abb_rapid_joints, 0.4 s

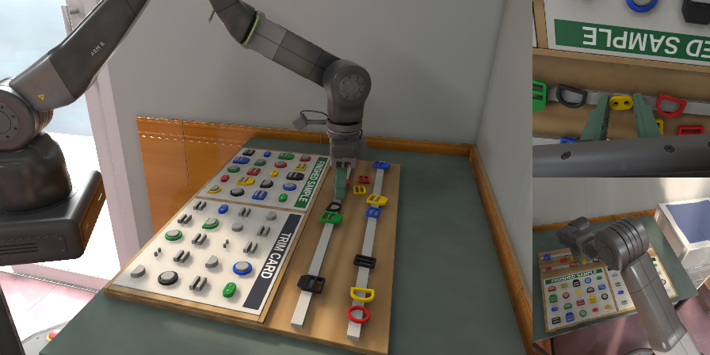R joints 2 59 59 0 62 12, 695 -93 31, 0 0 -100, 26 97 0, 27. Torso joints 430. Camera 430 -854 439, 13 89 -43, 99 -15 -2
MoveAbsJ [2.5,59.4,59.2,-0.1,61.5,12.4], vmax, fine, tool0;
g_MoveTo 26.9;
Set_torso [429.6];

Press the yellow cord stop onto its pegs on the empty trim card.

MoveAbsJ [3.3,56.0,62.0,-0.1,61.9,12.3], vmax, fine, tool0;
g_MoveTo 18.9;
